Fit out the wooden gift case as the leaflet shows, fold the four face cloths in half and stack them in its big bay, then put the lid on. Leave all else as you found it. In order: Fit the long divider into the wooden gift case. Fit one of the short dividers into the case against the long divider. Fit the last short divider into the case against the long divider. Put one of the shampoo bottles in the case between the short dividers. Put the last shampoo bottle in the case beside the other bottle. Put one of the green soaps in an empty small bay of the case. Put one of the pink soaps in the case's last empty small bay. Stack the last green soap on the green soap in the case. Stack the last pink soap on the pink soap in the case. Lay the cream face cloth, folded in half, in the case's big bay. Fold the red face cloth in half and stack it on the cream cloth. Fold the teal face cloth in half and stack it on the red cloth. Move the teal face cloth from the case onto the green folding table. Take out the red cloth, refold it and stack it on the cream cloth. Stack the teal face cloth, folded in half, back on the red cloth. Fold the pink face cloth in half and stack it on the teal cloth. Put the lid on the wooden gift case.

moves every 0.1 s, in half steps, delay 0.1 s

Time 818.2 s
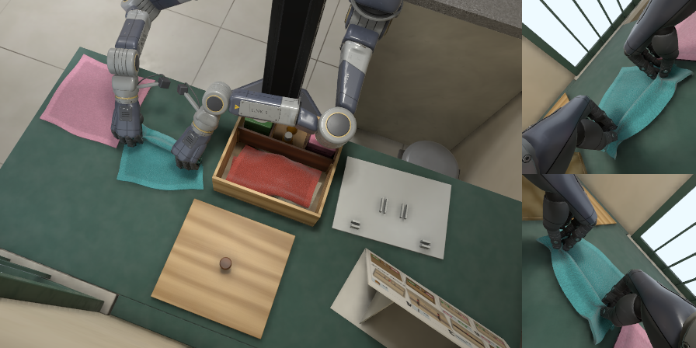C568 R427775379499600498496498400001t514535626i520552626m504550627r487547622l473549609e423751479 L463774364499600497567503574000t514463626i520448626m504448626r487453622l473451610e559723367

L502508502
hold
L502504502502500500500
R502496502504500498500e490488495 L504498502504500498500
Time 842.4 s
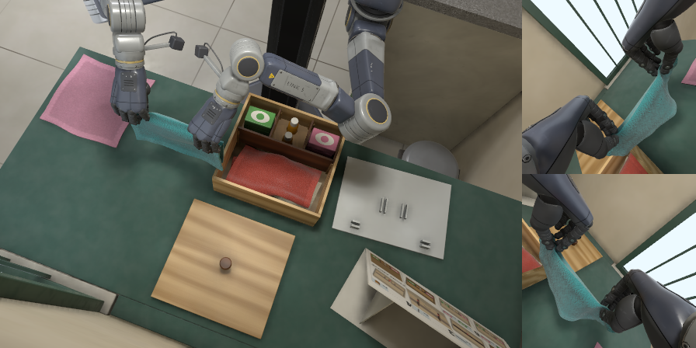C568 R446720368499600497498497400002t515530624i520547625m502547626r487547622l472549610e410714447 L483721354499600496566503575000t516469624i521454624m506453625r487453621l472451609e574700361

R569496497500496500500e510490463 L570496500500496500500
R569494497e512484461 L568496499
R569496497500498500500 L568494499502498498500
R567496497500498500500 L568496499
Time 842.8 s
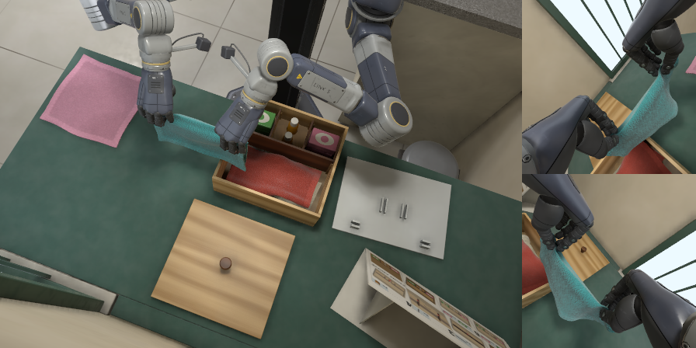C568 R461719367499600497500497400002t515530624i520547625m502547626r487547622l472549610e412711438 L498720354499600496564504577000t516469624i521454624m506453625r487453621l472451609e587702361

R567496495 L568498499502498500500
R567498495 L567498495
R569500493e525482454 L567498493
R567500493500498500500e529480455 L567500493500500498500e561516517
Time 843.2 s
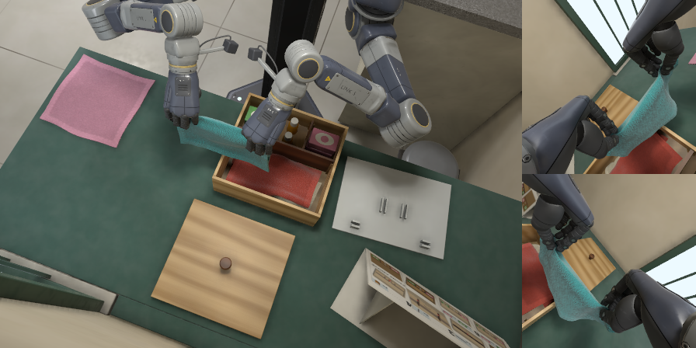C568 R475719366499600497501497400002t515530624i520547625m502547626r487547622l472549610e418707428 L512719353498600497563503577000t516469624i521454624m506453625r487453621l472451609e599707364

R567500493e533482453 L567500493e556512520
R567500493500500498500e537484458 L567500495e556518522
R565500495 L567502495502500498500e556518526
R563500495 L565500493
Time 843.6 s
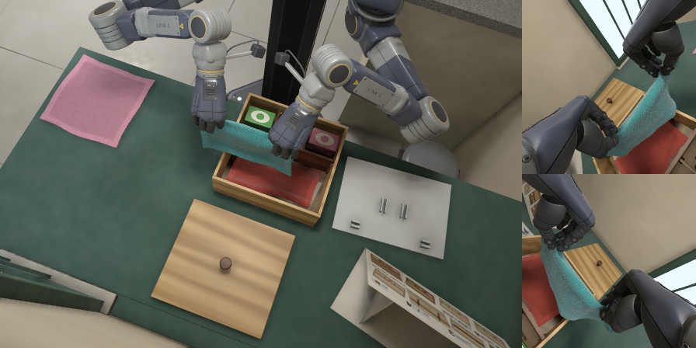C568 R490720364499600497501497400002t515530624i520547625m502547625r487547622l472549610e425702418 L527720351499600497563503578000t516469624i521454624m506453625r487453621l472451609e612710369

R563502493500500500500 L563500493
R559508494 L559508496
R551512497 L551512497
R538524502502500498500 L536524500502500498500
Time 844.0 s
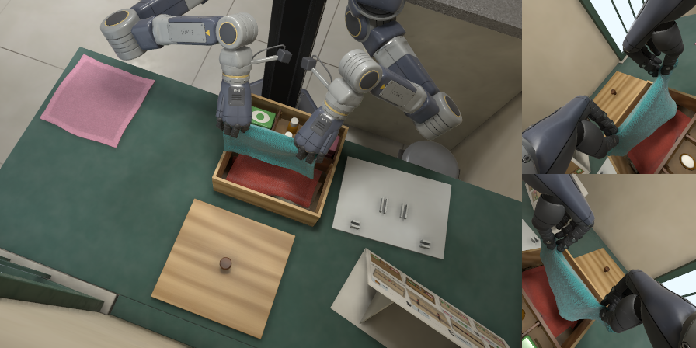C568 R503721362499600498501498400002t515530624i520547625m502547625r487547622l472549610e434701410 L540721349499600498563502578000t516469624i521454624m506453625r487453621l472451609e622716375

R526536505 L524536505504500498500
R515546508502500498500 L515546508
R511548511 L511548511
R508546517e498522504 L510544517e516532524
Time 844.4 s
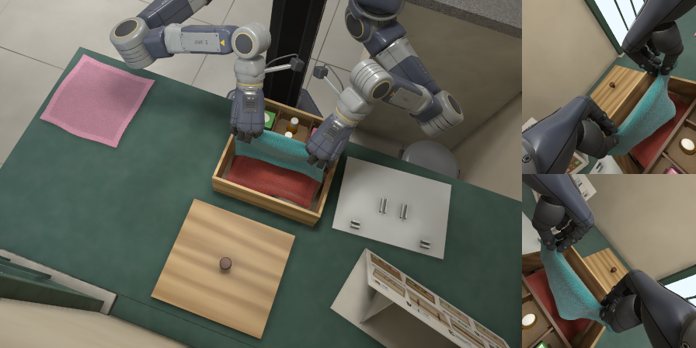C568 R509729363500600500501500400002t515530624i520547625m502547625r487547622l472549610e436706408 L546730350500600500563500578000t516469624i521454624m506453625r487453621l472451609e626724381

R508540521 L510540521e517528526
R509532527 L509532525
R509526529 L509526529
R509520531 L509520531
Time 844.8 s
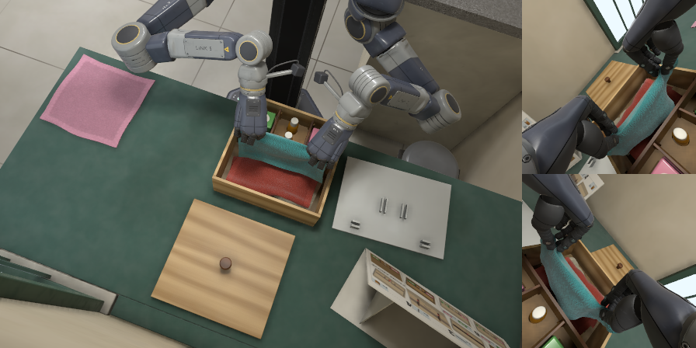C568 R511738367500600499501499400002t515530624i520547625m502547625r487547622l472549610e436709409 L548738354500600500563500578000t516469624i521454624m506453625r487453621l472451609e629730387

R509516531 L509516531
R509512529 L509512529
R507510527 L509510527
R506510523 L508510523
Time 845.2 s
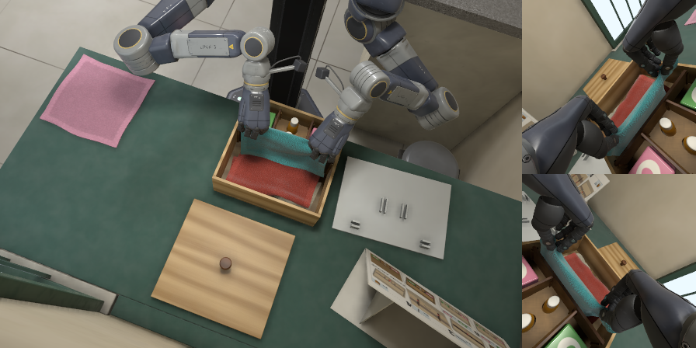C568 R513741373500600499501499400002t515530624i520547625m502547625r487547622l472549610e437711409 L550742361500600500563500578000t516469624i521454624m506453625r487453621l472451609e631734391

R506510519 L504508519502500498500
L503504510
L500500504500500500500
hold
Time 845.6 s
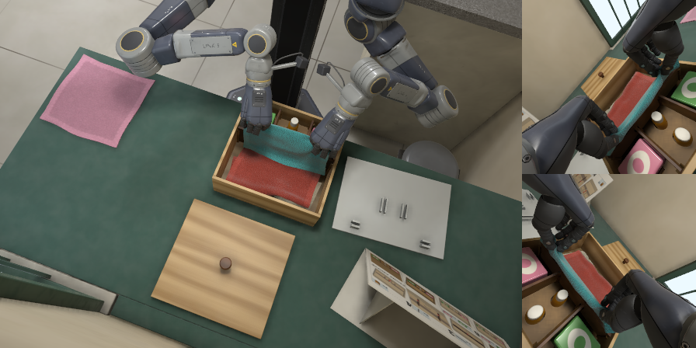C568 R514743376500600499501499400002t515530624i520547625m502547625r487547622l472549610e437712408 L551743363500600501563499578000t516469624i521454624m506453625r487453621l472451609e632735393

hold
hold
hold
R498500504 L498500504
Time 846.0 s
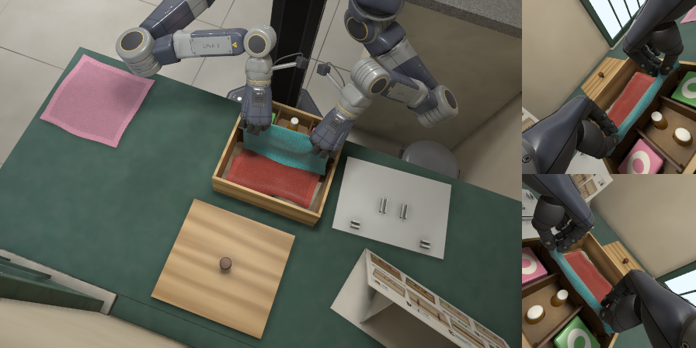C568 R514743376500600500501500400002t515530624i520547625m502547625r487547622l472549610e437712408 L551743363500600500563500578000t516469624i521454624m506453625r487453621l472451609e631735393

R496500504
hold
hold
hold
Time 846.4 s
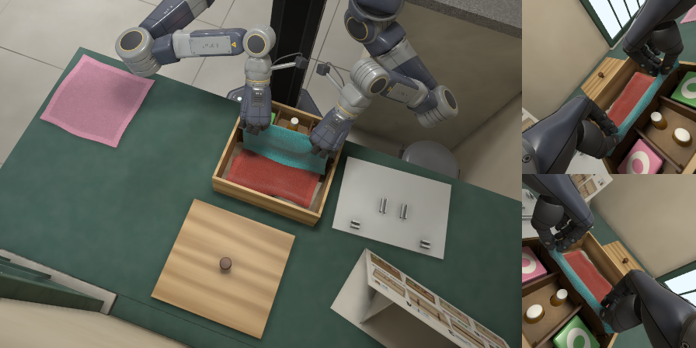C568 R513743376500600500501500400002t515530624i520547625m502547625r487547622l472549610e437712409 L551743363500600500563500578000t516469624i521454624m506453625r487453621l472451609e631736393

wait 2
R499506506 L498504504
R501512506 L498510504
R500516502 L498516500
R496518496e495504506 L497516494498500500500
R494514485500500502500e489498505 L494514485
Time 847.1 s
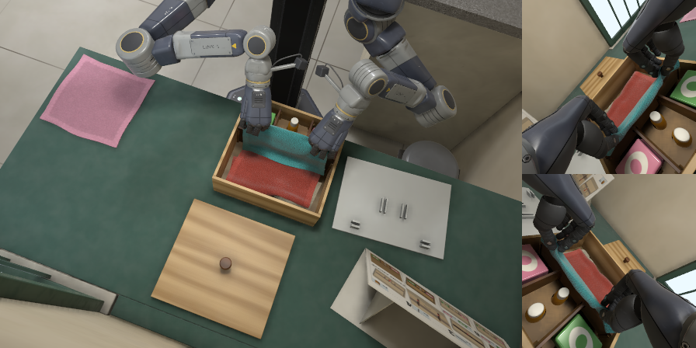C568 R514746376500600500501500400002t515530624i520547625m502547625r487547622l472549610e437714409 L550746363500600500563500578000t516469624i521454624m506453625r487453621l472451609e631738394

R490512479498500502500 L490512479496500502500
R490512477496500502500 L488514477496500502500
R490514479496500502500 L490514477496500502500
R492516479494500501500 L492514479494500501500e499508506
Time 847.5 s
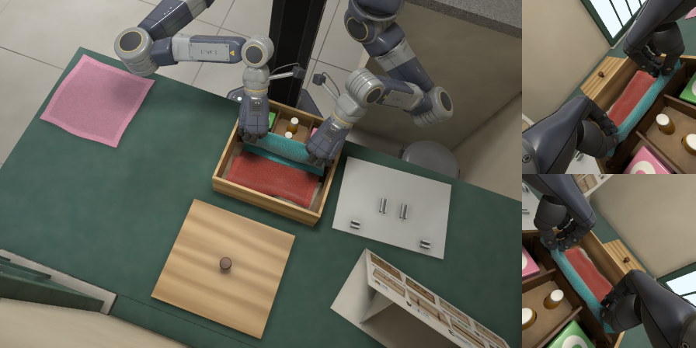C568 R512749371499600498501498400002t515530624i520547625m502547625r487547622l472549610e435715410 L548749358499600498563502578000t516469624i521454624m506453625r487453621l472451609e630740395

R492518481494500501500 L492516481492500503500e501510510
R490518481494500501500 L492518481492500503500
R490518481492500501500 L492518479494500501500
R492518481492500503500 L492518479494500501500
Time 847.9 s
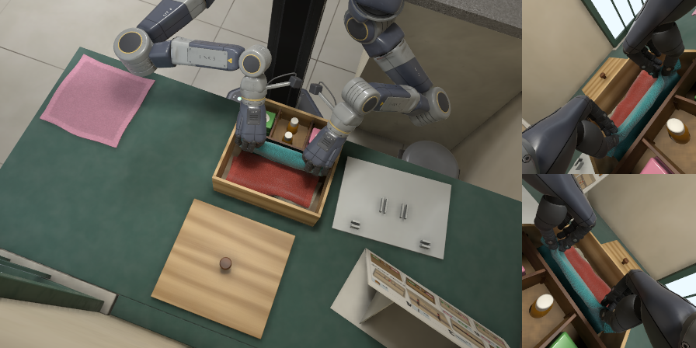C568 R510753366498600494501494400002t515530624i520547625m502547626r487547622l472549610e434717412 L547753353498600493563507577000t516469624i521454624m506453625r487453621l472451609e630743396

R492518481492500503500 L490518481492500503500
R492518481494500501500 L492518481492500503500
R492518481494500501500 L492518481492500503500
R492520481492500503500 L492518481492500503500
